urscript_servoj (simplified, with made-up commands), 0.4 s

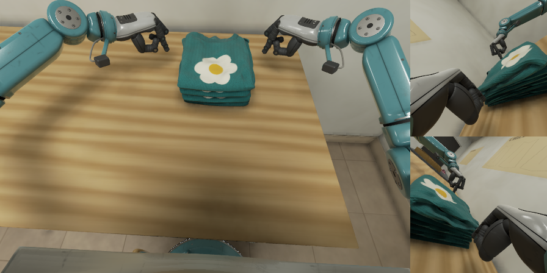R joints 61 29 -26 78 84 -57 -44, 678 -147 889, 31 42 -85, 47 71 52, 0, tips 21 44 80, 17 47 124, 6 43 74. L joints 75 42 -59 81 108 -38 -45, 670 140 891, 30 -42 -85, -46 72 -52, 0, tips 21 -44 81, 18 -48 125, 6 -44 74. Torso joints 186. Base. Camera 190 3 1221, 51 2 -86, 5 -100 0
right: servoj([1.0602, 0.4986, -0.4533, 1.3660, 1.4702, -0.9953, -0.7627])
right: rq_move(255)
right: set_thumb([0.021, 0.044, 0.080])
right: set_index([0.017, 0.047, 0.124])
right: set_middle([0.006, 0.043, 0.074])
left: servoj([1.3139, 0.7409, -1.0211, 1.4062, 1.8799, -0.6561, -0.7832])
left: rq_move(255)
left: set_thumb([0.021, -0.044, 0.081])
left: set_index([0.018, -0.048, 0.125])
left: set_middle([0.006, -0.044, 0.074])
set_torso([0.186])
set_base([0.000, 0.000, 0.0000])

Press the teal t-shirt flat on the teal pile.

right: servoj([1.0162, 0.5085, -0.4432, 1.4306, 1.4018, -0.9330, -0.5694])
right: set_thumb([0.022, 0.045, 0.081])
right: set_index([0.017, 0.048, 0.125])
left: servoj([1.3089, 0.7494, -1.0480, 1.4261, 1.8305, -0.5604, -0.6094])
left: set_thumb([0.022, -0.045, 0.080])
left: set_index([0.017, -0.048, 0.124])
left: set_middle([0.006, -0.043, 0.074])
